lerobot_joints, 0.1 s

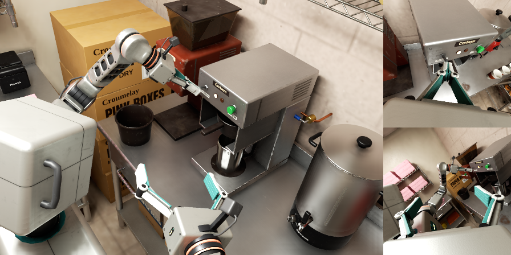R joints 76 52 -7 142 -95 72 36, 297 -117 559, 35 93 -7, 85 -35 -38, 144. L joints 84 42 -37 105 -144 114 -14, 631 233 429, 67 -38 -64, -49 -87 1, 0. Torso joints 332. Camera 16 -486 1092, 49 57 -66, 80 -60 6
{"right_j1.pos": 76.2, "right_j2.pos": 52.1, "right_j3.pos": -6.5, "right_j4.pos": 142.3, "right_j5.pos": -95.2, "right_j6.pos": 72.3, "right_j7.pos": 36.5, "right_grip.pos": 100, "left_j1.pos": 83.8, "left_j2.pos": 42.1, "left_j3.pos": -37.1, "left_j4.pos": 104.8, "left_j5.pos": -144.1, "left_j6.pos": 113.9, "left_j7.pos": -14.1, "left_grip.pos": 0, "t1.pos": 331.6}

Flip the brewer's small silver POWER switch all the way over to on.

{"right_j1.pos": 76.5, "right_j2.pos": 52.1, "right_j3.pos": -6.6, "right_j4.pos": 142.5, "right_j5.pos": -95.3, "right_j6.pos": 72.3, "right_j7.pos": 36.8, "right_grip.pos": 100, "left_j1.pos": 82.8, "left_j2.pos": 45.4, "left_j3.pos": -34.7, "left_j4.pos": 110.9, "left_j5.pos": -142.6, "left_j6.pos": 115.2, "left_j7.pos": -11.9, "left_grip.pos": 28, "t1.pos": 331.9}
